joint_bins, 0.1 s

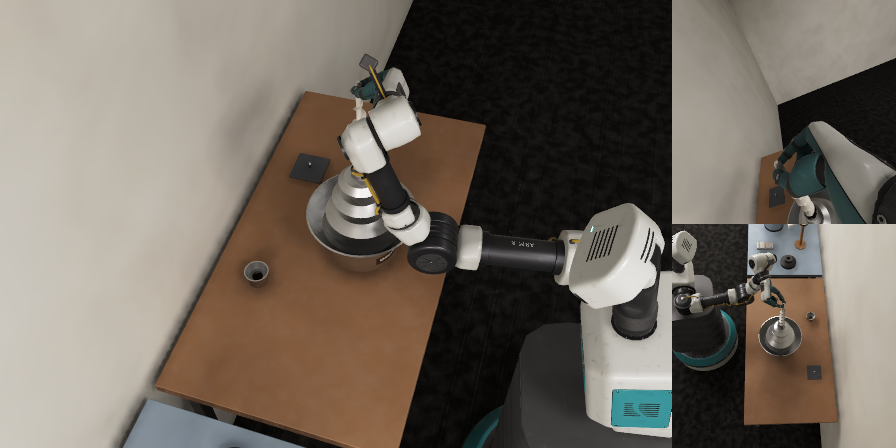R joints 100 -1 74 -69 -109 90, 573 -386 516, 69 -48 -54, -57 -82 0, 1, tips 15 36 124, 16 58 125, 7 45 65, -10 41 58, -21 41 53. Torso joints 157. Base. Camera 436 607 1397, 12 -60 -79, -99 -15 -4

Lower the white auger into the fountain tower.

127 128 129 128 128 128 1 128 128 128 128 128 128 128 128 128 128 128 128 128 128 128 128 128 128 128
